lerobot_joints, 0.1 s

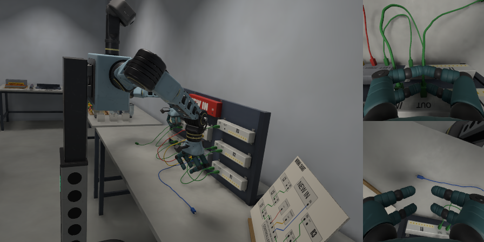R joints 42 106 -73 130 78 -58 -77, 288 -401 174, 2 1 -100, -30 95 0, 24, tips 19 -20 109, 19 20 109, -19 20 109, -19 -20 109. L joints 46 45 -54 95 59 -92 -52, 497 242 170, 4 0 -100, 2 100 0, 0, tips 19 4 108, 19 -5 107, -19 -11 107, -19 11 107. Torso joints 805. Base. Camera -184 -1214 589, 44 87 -22, 90 -43 9
{"right_j1.pos": 41.7, "right_j2.pos": 105.7, "right_j3.pos": -73.4, "right_j4.pos": 130.5, "right_j5.pos": 78.3, "right_j6.pos": -57.9, "right_j7.pos": -77.3, "right_grip.pos": 22, "right_thumb_x.pos": 18.6, "right_thumb_y.pos": -20.2, "right_thumb_z.pos": 108.8, "right_index_x.pos": 18.6, "right_index_y.pos": 20.1, "right_index_z.pos": 108.7, "right_middle_x.pos": -18.6, "right_middle_y.pos": 20.3, "right_middle_z.pos": 109.2, "right_ring_x.pos": -18.6, "right_ring_y.pos": -20.0, "right_ring_z.pos": 109.1, "left_j1.pos": 46.4, "left_j2.pos": 45.0, "left_j3.pos": -53.5, "left_j4.pos": 94.7, "left_j5.pos": 59.5, "left_j6.pos": -92.3, "left_j7.pos": -52.3, "left_grip.pos": 0, "left_thumb_x.pos": 18.6, "left_thumb_y.pos": 4.1, "left_thumb_z.pos": 107.5, "left_index_x.pos": 18.6, "left_index_y.pos": -5.5, "left_index_z.pos": 107.3, "left_middle_x.pos": -18.6, "left_middle_y.pos": -10.7, "left_middle_z.pos": 107.4, "left_ring_x.pos": -18.6, "left_ring_y.pos": 11.2, "left_ring_z.pos": 107.4, "t1.pos": 805.4, "forward.pos": 0.0, "left.pos": 0.0, "turn_left.pos": 0.0}

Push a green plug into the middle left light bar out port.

{"right_j1.pos": 41.7, "right_j2.pos": 105.6, "right_j3.pos": -73.4, "right_j4.pos": 130.4, "right_j5.pos": 78.4, "right_j6.pos": -57.9, "right_j7.pos": -77.3, "right_grip.pos": 22, "right_thumb_x.pos": 18.6, "right_thumb_y.pos": -20.7, "right_thumb_z.pos": 108.5, "right_index_x.pos": 18.6, "right_index_y.pos": 20.3, "right_index_z.pos": 108.7, "right_middle_x.pos": -18.6, "right_middle_y.pos": 20.7, "right_middle_z.pos": 109.4, "right_ring_x.pos": -18.6, "right_ring_y.pos": -19.7, "right_ring_z.pos": 109.0, "left_j1.pos": 46.6, "left_j2.pos": 44.7, "left_j3.pos": -53.6, "left_j4.pos": 94.3, "left_j5.pos": 59.5, "left_j6.pos": -92.5, "left_j7.pos": -52.5, "left_grip.pos": 0, "left_thumb_x.pos": 18.6, "left_thumb_y.pos": 9.1, "left_thumb_z.pos": 106.5, "left_index_x.pos": 18.6, "left_index_y.pos": -6.5, "left_index_z.pos": 104.3, "left_middle_x.pos": -18.6, "left_middle_y.pos": -8.7, "left_middle_z.pos": 104.4, "left_ring_x.pos": -18.6, "left_ring_y.pos": 8.2, "left_ring_z.pos": 104.4, "t1.pos": 805.4, "forward.pos": -0.3, "left.pos": 0.0, "turn_left.pos": 0.0}
